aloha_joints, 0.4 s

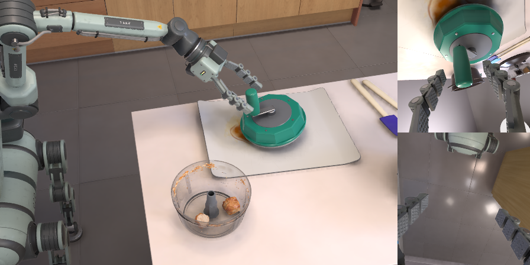R joints 150 12 -105 77 147 -103 64, 406 23 232, 0 0 -100, 0 100 0, 116. L joints 153 12 90 101 78 37 103, 267 797 131, 34 69 -64, -85 52 11, 71. Torso joints 236. Camera 1086 521 831, -71 13 -69, 20 98 -3
[2.669, 0.203, 1.575, 1.754, 1.369, 0.646, 1.803, 0.61, 2.624, 0.204, -1.836, 1.346, 2.574, -1.802, 1.118, 1.00, 0.236]

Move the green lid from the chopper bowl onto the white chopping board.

[2.691, 0.039, 1.441, 1.784, 1.205, 0.800, 1.944, 1.00, 2.624, 0.203, -1.836, 1.346, 2.574, -1.801, 1.118, 1.00, 0.236]
